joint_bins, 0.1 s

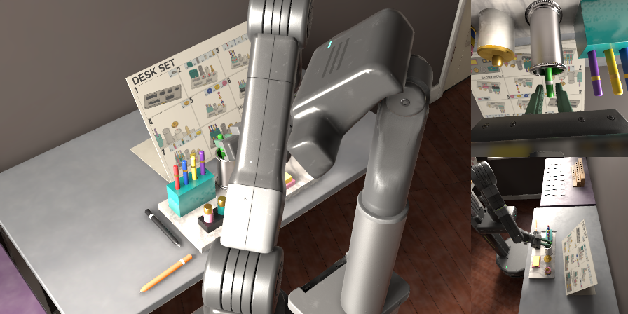R joints 52 48 99 103 43 38, 500 -296 953, 85 0 -53, 0 100 0, 21. Torso joints 528. Base. Camera -417 381 1926, 59 -45 -67, -62 -78 -2

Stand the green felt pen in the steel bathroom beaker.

128 128 128 128 128 128 60 128 128 128 128
